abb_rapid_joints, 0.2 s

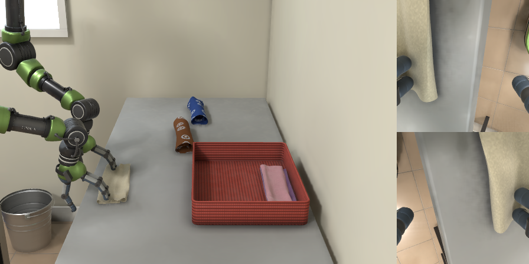R joints -26 -15 84 7 -84 25, 332 -114 798, 41 -1 -91, 91 -2 41, 103, tips 0 -61 146, 12 59 147, -12 59 147. L joints -30 -16 85 8 -83 27, 318 100 798, 41 -1 -91, -91 2 -41, 103, tips 0 61 146, 12 -60 147, -12 -59 147. Torso joints 815. Base. Camera 687 -1497 1587, -1 93 -37, 100 1 0
T_ROB_R: MoveAbsJ [-25.8,-14.8,84.5,7.0,-83.7,25.3], vmax, fine, tool0;
T_ROB_R: g_MoveTo 103.2;
T_ROB_R: Set_thumb [0.0,-60.9,145.8];
T_ROB_R: Set_index [11.5,59.4,146.7];
T_ROB_R: Set_middle [-11.5,59.3,147.0];
T_ROB_L: MoveAbsJ [-29.7,-15.6,85.0,7.5,-83.4,26.9], vmax, fine, tool0;
T_ROB_L: g_MoveTo 103.3;
T_ROB_L: Set_thumb [0.0,61.0,145.7];
T_ROB_L: Set_index [11.5,-59.5,146.8];
T_ROB_L: Set_middle [-11.5,-59.4,147.0];
Set_torso [815.3];
Set_base [0.0,0.0,0.0];

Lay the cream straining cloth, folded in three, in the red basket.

T_ROB_R: MoveAbsJ [-26.1,-14.7,82.8,6.9,-81.8,25.5], vmax, fine, tool0;
T_ROB_R: g_MoveTo 98.7;
T_ROB_R: Set_thumb [0.0,-57.4,146.3];
T_ROB_R: Set_index [11.5,56.4,147.2];
T_ROB_R: Set_middle [-11.5,56.8,147.5];
T_ROB_L: MoveAbsJ [-30.0,-15.3,83.3,7.4,-81.5,27.0], vmax, fine, tool0;
T_ROB_L: g_MoveTo 98.8;
T_ROB_L: Set_thumb [0.0,57.5,146.2];
T_ROB_L: Set_index [11.5,-56.5,147.3];
T_ROB_L: Set_middle [-11.5,-56.9,147.5];
Set_base [-0.1,0.0,0.0];
